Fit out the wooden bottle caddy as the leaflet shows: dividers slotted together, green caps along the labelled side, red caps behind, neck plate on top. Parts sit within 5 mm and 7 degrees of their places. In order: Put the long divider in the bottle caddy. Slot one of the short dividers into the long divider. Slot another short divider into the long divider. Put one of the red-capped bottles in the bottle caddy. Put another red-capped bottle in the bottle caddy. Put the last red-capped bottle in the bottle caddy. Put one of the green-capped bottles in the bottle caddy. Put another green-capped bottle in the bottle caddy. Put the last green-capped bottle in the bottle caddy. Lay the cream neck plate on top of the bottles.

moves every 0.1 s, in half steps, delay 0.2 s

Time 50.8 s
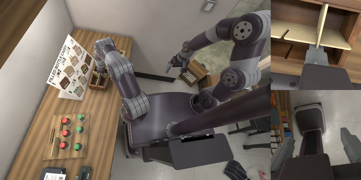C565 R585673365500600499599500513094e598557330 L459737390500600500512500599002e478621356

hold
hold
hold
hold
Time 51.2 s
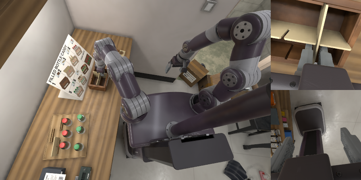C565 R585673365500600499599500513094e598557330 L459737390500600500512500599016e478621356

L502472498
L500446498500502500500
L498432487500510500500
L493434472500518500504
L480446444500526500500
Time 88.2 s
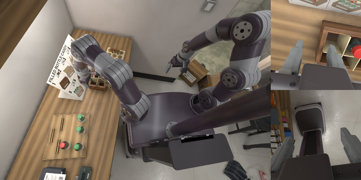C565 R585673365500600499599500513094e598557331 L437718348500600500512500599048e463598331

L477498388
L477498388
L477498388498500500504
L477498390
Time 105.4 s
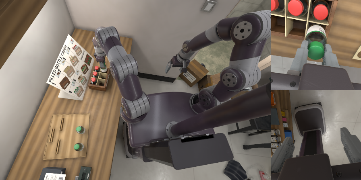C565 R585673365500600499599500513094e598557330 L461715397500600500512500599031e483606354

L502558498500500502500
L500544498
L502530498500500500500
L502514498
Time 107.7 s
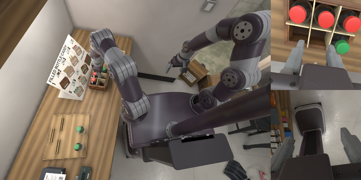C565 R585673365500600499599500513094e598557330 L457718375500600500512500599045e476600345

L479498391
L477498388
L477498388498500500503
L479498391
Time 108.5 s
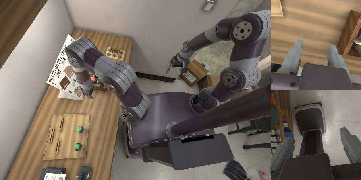C565 R585673365500600499599500513094e598557331 L446718330500600500512500599051e462593320

L479498391500500500504
L479498391
L477498390
L477498390
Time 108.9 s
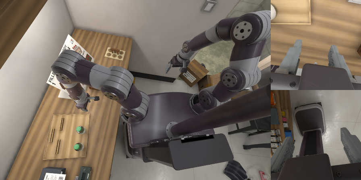C565 R585673365500600499599500513094e598557331 L441718308501600501512499599055e456592303

L478498393
L481498401
L484498416498500502503
L487498437
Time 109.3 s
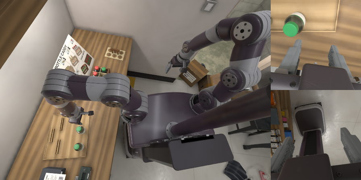C565 R585673365500600499599500513094e598557331 L436718284501600501512499599055e454593286

L492498456
L496498477
L499498492
hold
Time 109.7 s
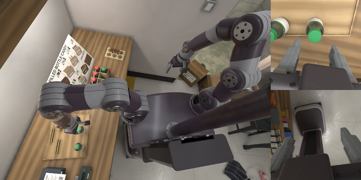C565 R585673365500600499599500513094e598557331 L434718277500600501512499599058e454593279

hold
hold
hold
L496518501500500500490
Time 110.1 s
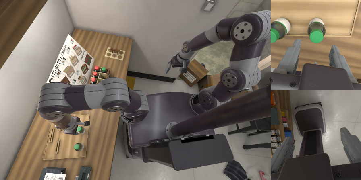C565 R585673365500600499599500513094e598557331 L434718277500600500512500599058e454593279

L492536501
L494548501
L498548500
L502542500
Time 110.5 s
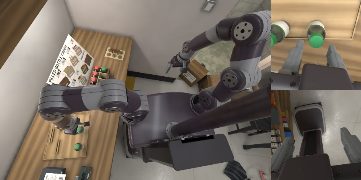C565 R585673365500600499599500513094e598557331 L432724277500600500512500599048e451600279

L504528501
L502514500
hold
hold
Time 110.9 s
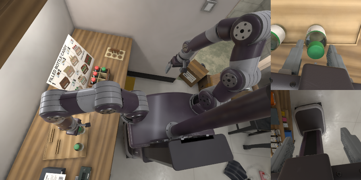C565 R585673365500600499599500513094e598557331 L432732277500600500512500599048e449606279

L502498500500500500460
L502498500500500500460
L502498500500500500460
hold
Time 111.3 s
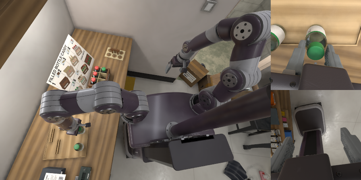C565 R585673365500600499599500513094e598557331 L432732277500600500512500599031e449606279

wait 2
L502478500
L502454500
L502430498
L502418498
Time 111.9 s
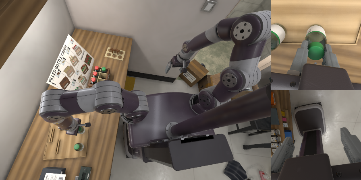C565 R585673365500600499599500513094e598557331 L432727277500600500512500599031e450602279

L502410500
L504410503
L507420519
L511434541
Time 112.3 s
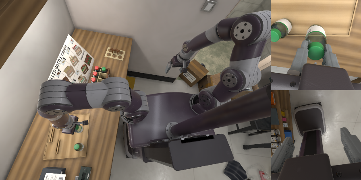C565 R585673365500600499599500513094e598557331 L433710277500600500512500599031e457587280

L518456570
L524472594
L528486606500500500500
L529492609
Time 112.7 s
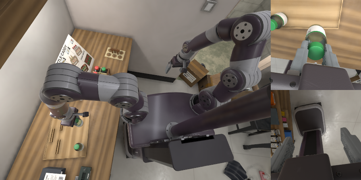C565 R585673365500600499599500513094e598557331 L436699293500600499512501599031e464578290

L531498609
L529498609
L529498609
L529498609
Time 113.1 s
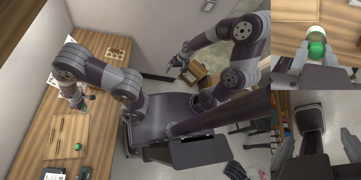C565 R585673365500600499599500513094e598557331 L442699315500600499512501599031e467577305

L529498609
L530498607
L530496607
L530496607
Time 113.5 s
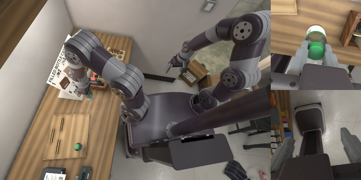C565 R585673365500600499599500513094e598557330 L447699335500600499512501599031e472578319

L529498609
L529498609
L529498609
L530498607
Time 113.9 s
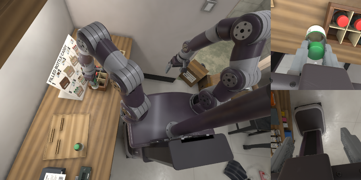C565 R585673365500600499599500513094e598557330 L453699357500600499512501599031e477582331

L527502598
L523506585
L517510562
L511514539
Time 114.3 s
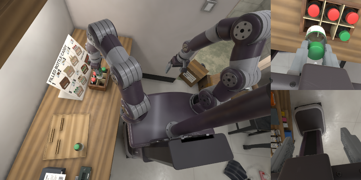C565 R585673365500600499599500513094e598557330 L459700378500600499512501599031e482587342

L507510516
hold
hold
hold
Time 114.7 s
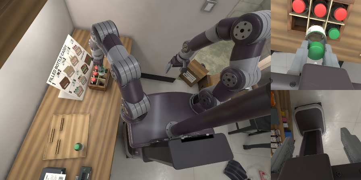C565 R585673365500600499599500513094e598557330 L460703383500600500512500599031e482590345

L500518498
L500540498
L500546498
L500544498
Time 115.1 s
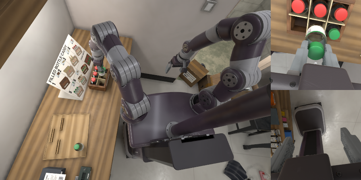C565 R585673365500600499599500513094e598557330 L460707383500600500512500599031e481594347

L503550496
L502560498
L502562498
L500558498
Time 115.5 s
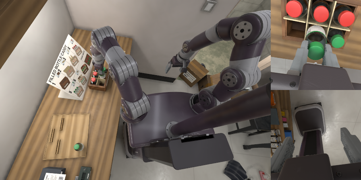C565 R585673365500600499599500513094e598557330 L460718383500600499512501599031e479603350

L500544498
L502530498
hold
L502502498
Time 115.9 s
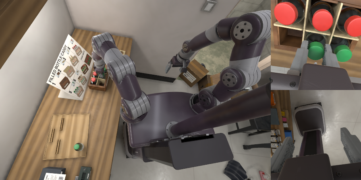C565 R585673365500600499599500513094e598557330 L460729383500600500512500599031e478611352

hold
hold
L502498498500500500511
hold
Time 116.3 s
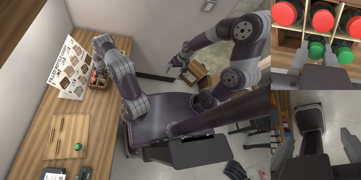C565 R585673365500600499599500513094e598557330 L460730383500600500512500599031e478612352

hold
hold
L501474496
L499452492
L496446467
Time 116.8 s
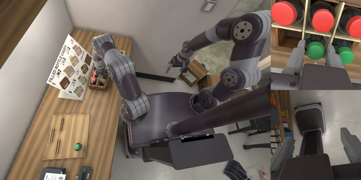C565 R585674365500600499599500513094e598557330 L460729383500600500512500599042e478610352

L493454438500500500503
L487468412
L484482396
L483492389
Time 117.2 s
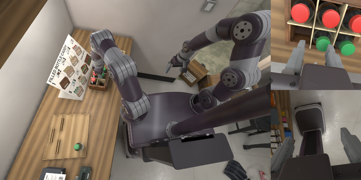C565 R585674365500600499599500513094e598557330 L458719372500600501512499599045e476599345

L483496389
L483498389
L483500389498500500504
L483500387
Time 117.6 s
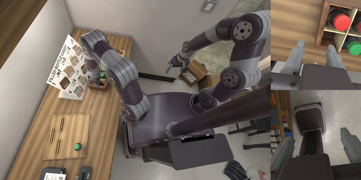C565 R585673365500600499599500513094e598557331 L454718352500600501512499599045e470594333

Re500500498 L483500387e461490436
L483498387e463492433
L483498387e467494425
L483498389e470496419
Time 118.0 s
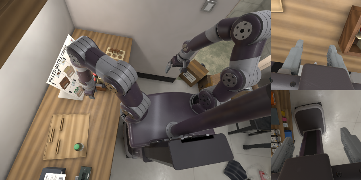C565 R585673365500600499599500513094e598557330 L450718329500600501512499599049e462592319

L483498389498500502504e470498416
Re498498502 L483500387e471498412
Re500500498 L483498389500500500503e478500409
L479496391
